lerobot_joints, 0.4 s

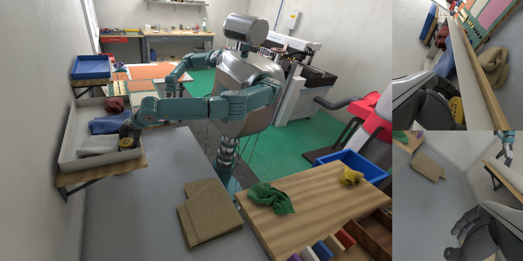R joints 42 71 -63 120 80 -37 -21, 378 -221 193, 5 9 -99, 50 86 11, 24, tips 15 27 124, 21 66 125, 4 67 125. L joints 101 30 -106 51 125 -49 -65, 668 215 352, 32 12 -94, -34 94 0, 53, tips 15 -12 124, 21 -80 126, 4 -81 125. Torso joints 427. Base. Camera 667 834 860, -35 -73 -59, -92 38 7
{"right_j1.pos": 42.4, "right_j2.pos": 71.1, "right_j3.pos": -63.2, "right_j4.pos": 119.7, "right_j5.pos": 80.5, "right_j6.pos": -37.3, "right_j7.pos": -20.8, "right_grip.pos": 25, "right_thumb_x.pos": 14.9, "right_thumb_y.pos": 27.3, "right_thumb_z.pos": 124.1, "right_index_x.pos": 21.2, "right_index_y.pos": 66.2, "right_index_z.pos": 125.1, "right_middle_x.pos": 4.2, "right_middle_y.pos": 66.5, "right_middle_z.pos": 124.7, "left_j1.pos": 101.0, "left_j2.pos": 29.6, "left_j3.pos": -106.0, "left_j4.pos": 51.5, "left_j5.pos": 124.9, "left_j6.pos": -48.8, "left_j7.pos": -65.5, "left_grip.pos": 55, "left_thumb_x.pos": 14.5, "left_thumb_y.pos": -12.4, "left_thumb_z.pos": 124.5, "left_index_x.pos": 21.0, "left_index_y.pos": -79.7, "left_index_z.pos": 125.6, "left_middle_x.pos": 4.2, "left_middle_y.pos": -81.4, "left_middle_z.pos": 125.4, "t1.pos": 426.6, "forward.pos": 0.0, "left.pos": 0.0, "turn_left.pos": 0.0}

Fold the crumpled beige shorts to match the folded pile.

{"right_j1.pos": 42.4, "right_j2.pos": 71.2, "right_j3.pos": -63.2, "right_j4.pos": 119.7, "right_j5.pos": 80.5, "right_j6.pos": -37.3, "right_j7.pos": -20.8, "right_grip.pos": 25, "right_thumb_x.pos": 15.3, "right_thumb_y.pos": 26.6, "right_thumb_z.pos": 124.1, "right_index_x.pos": 21.2, "right_index_y.pos": 66.1, "right_index_z.pos": 125.1, "right_middle_x.pos": 4.2, "right_middle_y.pos": 66.5, "right_middle_z.pos": 124.8, "left_j1.pos": 100.9, "left_j2.pos": 29.5, "left_j3.pos": -105.9, "left_j4.pos": 51.1, "left_j5.pos": 125.0, "left_j6.pos": -48.9, "left_j7.pos": -65.8, "left_grip.pos": 67, "left_thumb_x.pos": 15.1, "left_thumb_y.pos": -7.1, "left_thumb_z.pos": 124.5, "left_index_x.pos": 21.3, "left_index_y.pos": -87.1, "left_index_z.pos": 125.6, "left_middle_x.pos": 4.2, "left_middle_y.pos": -87.0, "left_middle_z.pos": 125.5, "t1.pos": 426.6, "forward.pos": 0.2, "left.pos": 0.0, "turn_left.pos": 0.0}
